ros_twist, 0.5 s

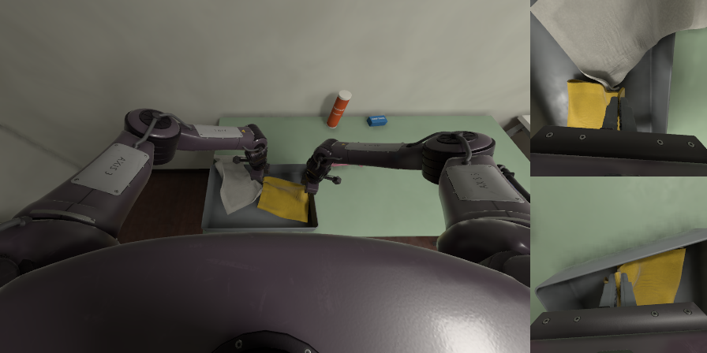R 455 -199 95, 2 -2 -100, -98 20 -2, 5. L 502 19 119, 2 -7 -100, 98 -21 3, 3. Base. Head 0 62. Camera 123 -1 851, 46 0 -89, 0 -100 0

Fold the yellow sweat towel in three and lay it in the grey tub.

right_twist: {linear: {x: -0.055, y: -0.002, z: -0.001}, angular: {x: -0.07, y: -0.14, z: -0.01}}
right_gripper: {position: 0.001}
left_twist: {linear: {x: -0.054, y: -0.001, z: -0.028}, angular: {x: -0.01, y: -0.25, z: 0.00}}
left_gripper: {position: 0.000}
cmd_vel: {linear: {x: 0.000, y: 0.000}, angular: {z: 0.000}}
head: {pan: 0.00, tilt: 0.00}
